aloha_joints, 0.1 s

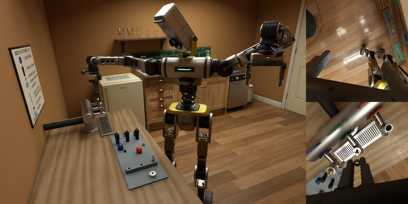R joints 85 126 -78 101 -86 97 -130, 145 -611 281, 0 0 -100, -96 -28 0, 14. L joints 1 118 19 108 123 -98 26, 330 374 423, 0 0 -100, 0 -100 0, 110. Torso joints 480. Base. Camera 1220 206 641, -88 -33 -34, -33 94 -5
[0.011, 2.064, 0.339, 1.892, 2.154, -1.709, 0.447, 1.00, 1.489, 2.195, -1.364, 1.761, -1.496, 1.700, -2.276, 0.13, 0.480, 0.000, 0.000, 0.000]

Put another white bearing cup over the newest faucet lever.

[0.011, 2.065, 0.339, 1.892, 2.154, -1.709, 0.448, 1.00, 1.490, 2.198, -1.399, 1.766, -1.503, 1.667, -2.276, 0.09, 0.480, 0.000, 0.000, 0.000]
